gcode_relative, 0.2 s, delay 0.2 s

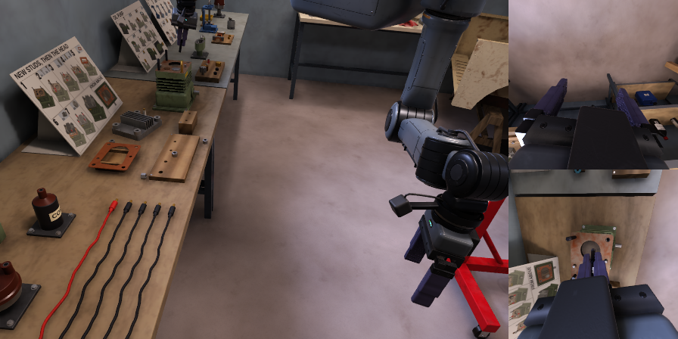R -17 -733 254, -3 -29 -96, -81 57 -15, 8. L 361 441 193, 13 -4 -99, 87 48 9, 94. Base. Camera 880 488 673, -63 -54 -57, -69 72 8

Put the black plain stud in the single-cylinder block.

T1 G91 G1 X-9.0 Y0.7 Z-13.9 A5.2 B-0.5 C0.1 S0.2
